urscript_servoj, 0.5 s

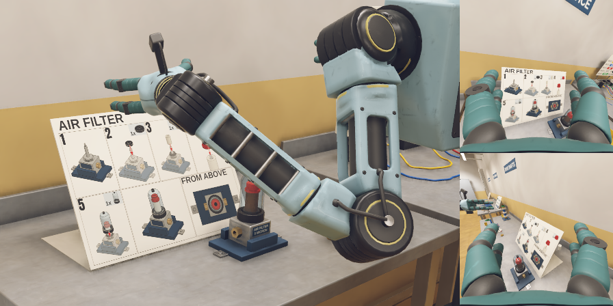R joints -3 33 -1 143 -101 50 -114, 409 -65 398, 48 87 -7, 87 -48 -4, 112, tips 19 -66 131, 19 66 131, -19 66 131, -19 -66 131. L joints -30 10 71 134 -71 70 -125, 333 429 376, 94 -32 -7, -30 -92 26, 112, tips 19 66 131, 19 -66 131, -19 -66 131, -19 66 131. Torso joints 831. Base. Camera -632 1044 585, 75 -61 -27, -62 -78 6
servoj([-0.0501, 0.5678, -0.0231, 2.4952, -1.7566, 0.8680, -1.9978]) # right
rq_move(0) # right
set_thumb([0.019, -0.066, 0.131]) # right
set_index([0.019, 0.066, 0.131]) # right
set_middle([-0.019, 0.066, 0.131]) # right
set_ring([-0.019, -0.066, 0.131]) # right
servoj([-0.5181, 0.1672, 1.2447, 2.3359, -1.2416, 1.2234, -2.1783]) # left
rq_move(0) # left
set_thumb([0.019, 0.066, 0.131]) # left
set_index([0.019, -0.066, 0.131]) # left
set_middle([-0.019, -0.066, 0.131]) # left
set_ring([-0.019, 0.066, 0.131]) # left
set_torso([0.831])
set_base([0.000, 0.000, 0.0000])

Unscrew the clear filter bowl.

servoj([-0.0495, 0.5683, -0.0180, 2.4871, -1.7457, 0.8688, -2.0058]) # right
servoj([-0.5181, 0.1686, 1.2384, 2.3423, -1.2491, 1.2178, -2.1727]) # left
set_base([-0.076, 0.103, 0.0000])
